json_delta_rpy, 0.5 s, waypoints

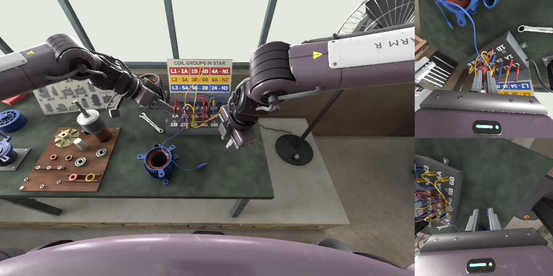R 431 -49 147, 16 15 -97, -87 -44 -22, 21. L 546 153 167, 21 -59 -78, 75 61 -26, 9. Base. Head 2 55. Camera 128 4 589, 58 2 -82, 4 -100 0

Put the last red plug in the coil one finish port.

{"right": {"position": {"x": -26.3, "y": 83.3, "z": -78.6}, "rotation": {"roll": -13.7, "pitch": 4.3, "yaw": 11.0}}, "left": {"position": {"x": 34.0, "y": 13.0, "z": -73.7}, "rotation": {"roll": 2.8, "pitch": -16.9, "yaw": -8.4}, "grip": 0.00}, "base": {"forward": 0.0, "left": 0.1, "turn_left": 0.0}, "head": {"pan": 0.1, "tilt": 0.0}}
